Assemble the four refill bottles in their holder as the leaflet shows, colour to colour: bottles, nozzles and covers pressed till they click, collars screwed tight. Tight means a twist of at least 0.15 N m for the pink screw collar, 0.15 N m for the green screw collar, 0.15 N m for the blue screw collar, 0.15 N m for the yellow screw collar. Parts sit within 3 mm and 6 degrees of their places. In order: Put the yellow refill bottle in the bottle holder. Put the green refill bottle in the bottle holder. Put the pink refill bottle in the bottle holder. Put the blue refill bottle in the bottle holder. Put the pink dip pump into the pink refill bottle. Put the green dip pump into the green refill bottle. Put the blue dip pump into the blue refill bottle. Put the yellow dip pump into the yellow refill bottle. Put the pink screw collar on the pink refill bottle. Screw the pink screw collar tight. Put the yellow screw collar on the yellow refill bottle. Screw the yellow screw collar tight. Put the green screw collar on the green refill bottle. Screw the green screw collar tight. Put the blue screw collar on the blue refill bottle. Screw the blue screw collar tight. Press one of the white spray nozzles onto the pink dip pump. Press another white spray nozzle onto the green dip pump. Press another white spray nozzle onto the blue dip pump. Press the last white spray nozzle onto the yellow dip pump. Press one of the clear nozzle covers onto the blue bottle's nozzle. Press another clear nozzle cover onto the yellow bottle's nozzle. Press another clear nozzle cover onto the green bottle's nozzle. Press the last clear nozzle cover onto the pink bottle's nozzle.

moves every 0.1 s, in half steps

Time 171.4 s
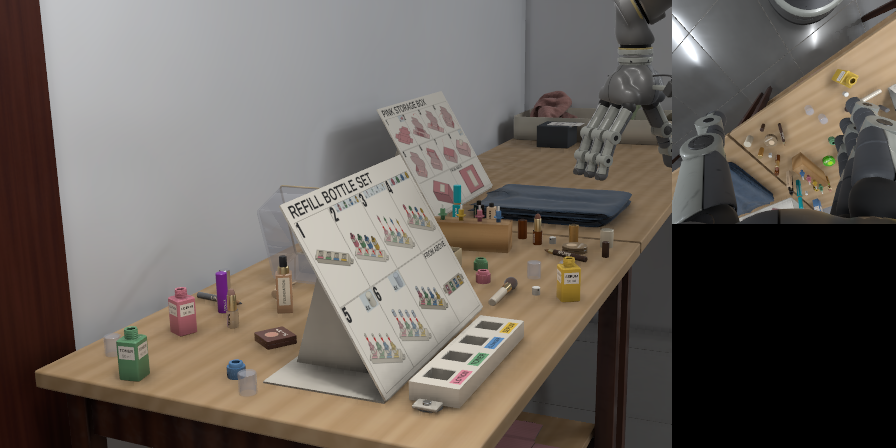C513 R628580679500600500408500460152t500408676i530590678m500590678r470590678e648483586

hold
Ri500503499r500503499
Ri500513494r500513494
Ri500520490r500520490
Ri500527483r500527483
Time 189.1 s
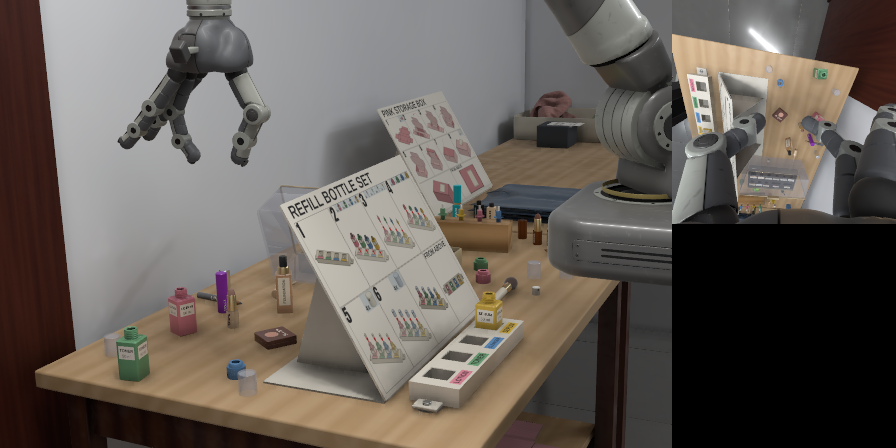C513 R453551577498600501407498536049t500463676i530622660m500535678r470624657e552467572

hold
hold
hold
R496496501500488500500 B500500500
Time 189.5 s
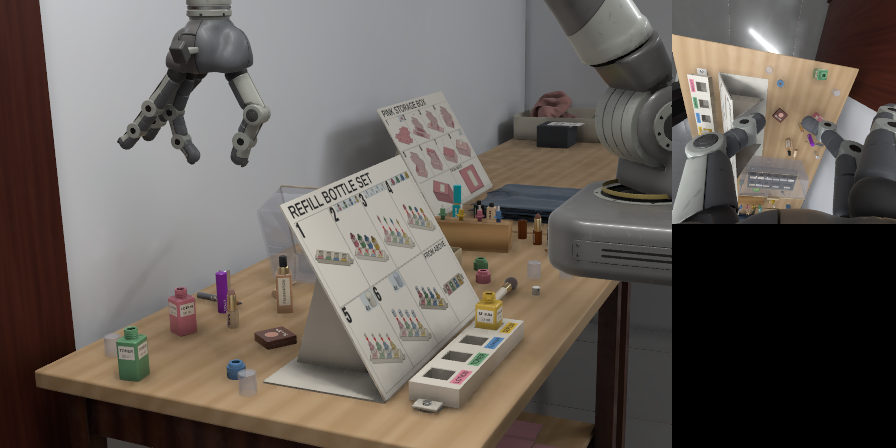C513 R453551576498600501407498536049t500463676i530622660m500535678r470624657e553467572

R488496502500472500500
R472508504500454500500
R455522505500440500500
R445538507500436500500
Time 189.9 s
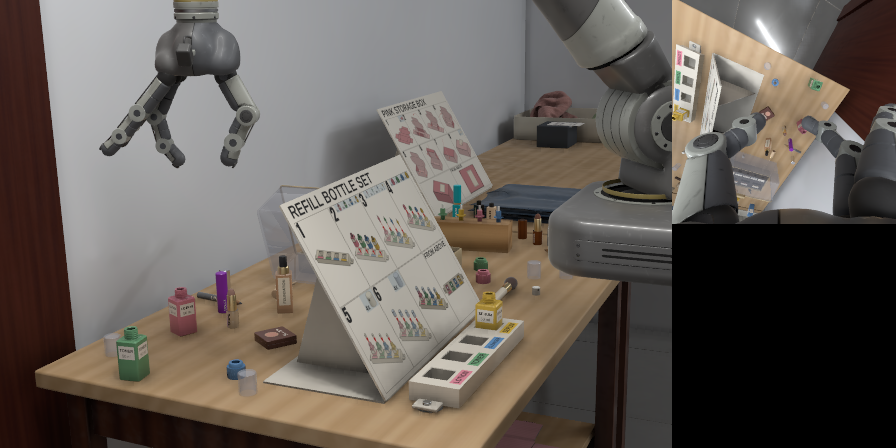C513 R447553577498600500400498503049t500463676i530622660m500535678r470624657e547471574

R441550508500434500500
R439560509501434502500
R439568509499436503500
R443574508498440501500
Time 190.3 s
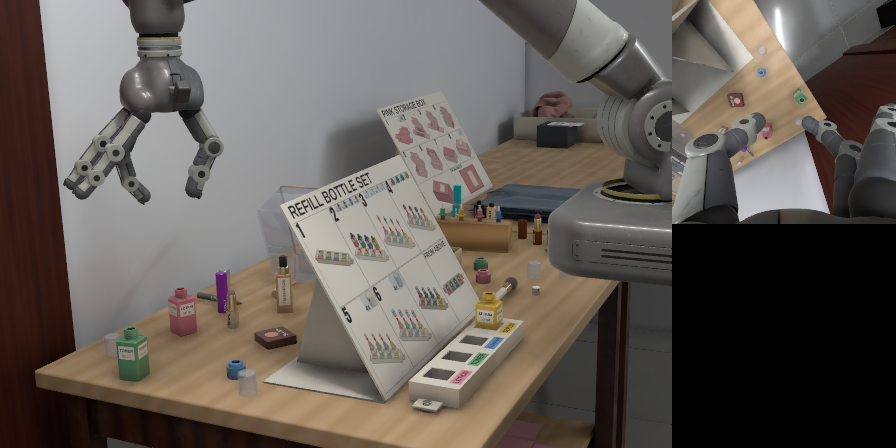C513 R434566579498600499411498454049t500463676i530622660m500535678r470624657e533483578

R447578506501444502500
R451582505501448502500
R457584505499452503500
R463588505499456503500
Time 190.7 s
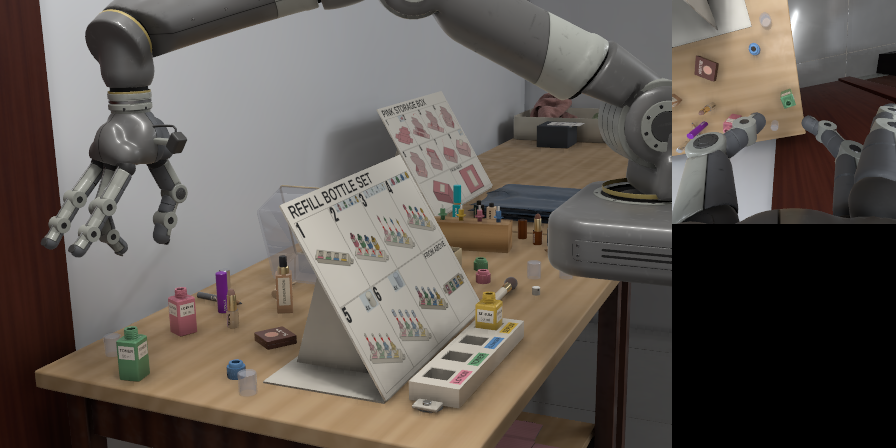C513 R423584580500600498437498422049t500463676i530622660m500535678r470624657e521499582

R472588506501462502500
R480582503501470502500
R485576501499476503500
R494560500499482503500
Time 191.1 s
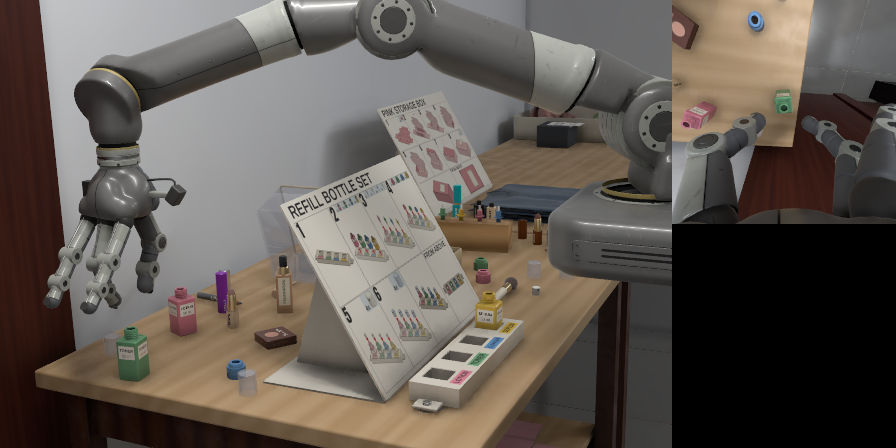C513 R418603581500600497458498409049t500463676i530622660m500535678r470624657e515512584

R496544501501490502500
R500522500501496502500
hold
R500498500
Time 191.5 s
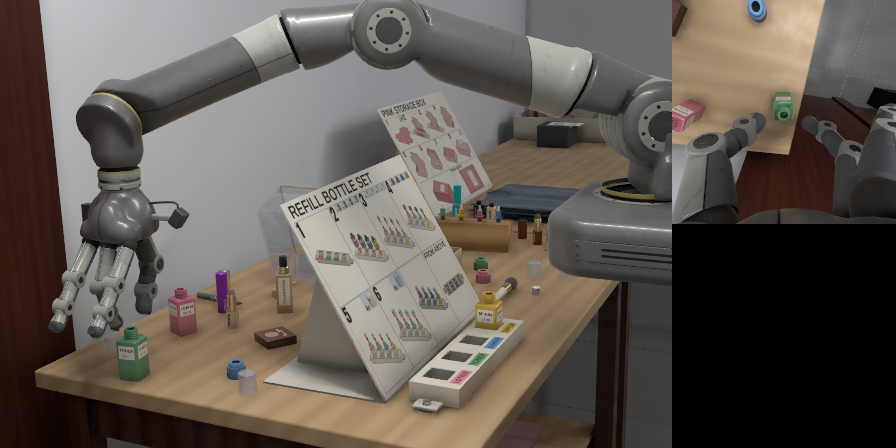C513 R418609581499600498463497407049t500463676i530622660m500535678r470624657e514514584

R500500500500500500500
hold
R500500500500498500500
R500504500500490500500
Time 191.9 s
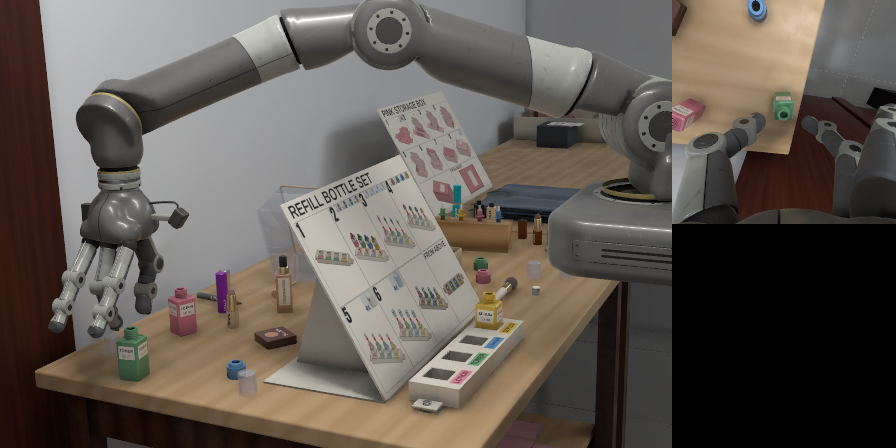C513 R418609581499600498464497407049t500463676i530622660m500535678r470624657e514514584

R499514498500484500500
R499526498500490500500
R500532500t500501500i500503497m500498500
R500534500t500504499i500502498m500493498r500498502
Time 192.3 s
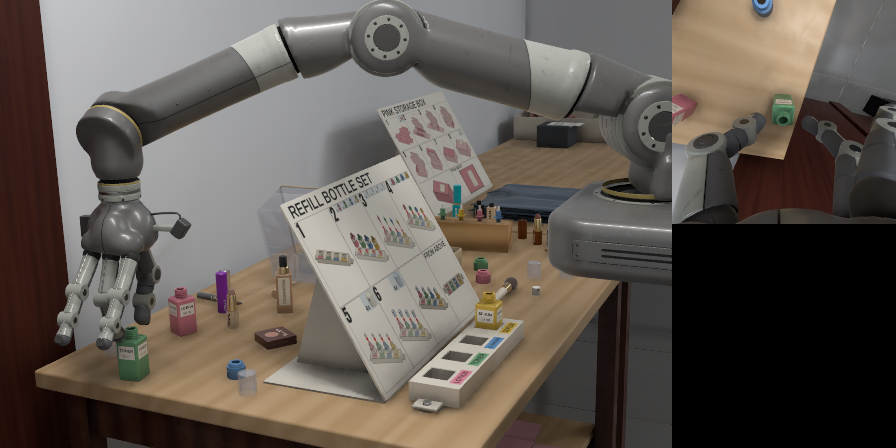C513 R418614581499600498471498404049t500463676i530622660m500535678r470624657e513517585

R500536500t500503500i500503497m500496500r500501500
R500528500t500505500m500495500
R500516500m500496501
R500508500t500504500m500495500
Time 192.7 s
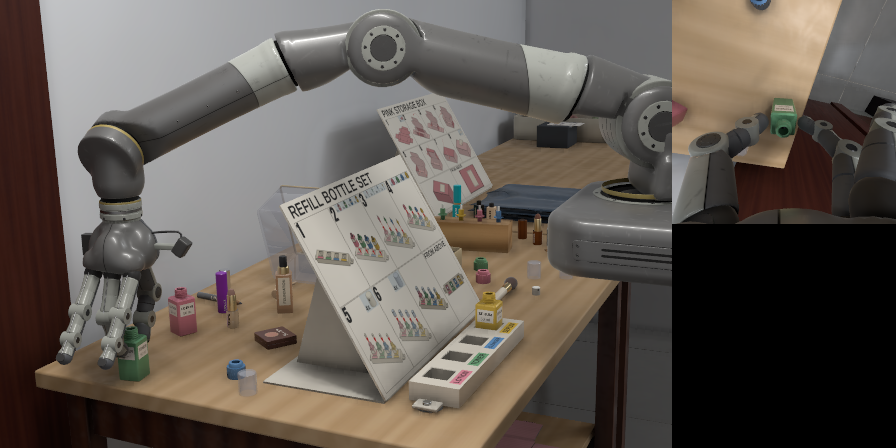C513 R418620581499600498471498404038t500467676i530621660m500529678r470624658e512520585

Rt500504500m500495500
R500502500t500504500m500495500
Rt500504500m500495500
Rt500505499i500503497m500491497r500500499
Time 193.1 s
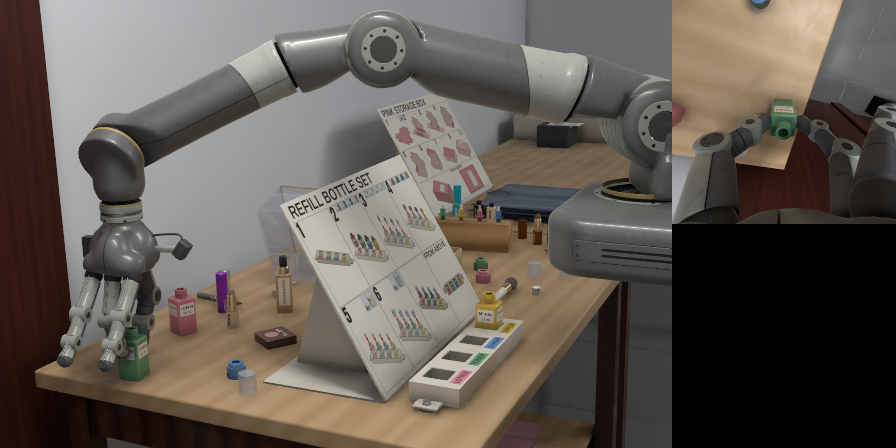C513 R418621581499600498471497404031t500470676i530621660m500524679r470623658e512520585

Rt500516495i500499500m500475490r500497502
R502498499t500525490i500496503m500462481r500494505
R502490499t500527488i500494504m500460479r500494505
R500482500t500528488i500495503m500459479r500495504
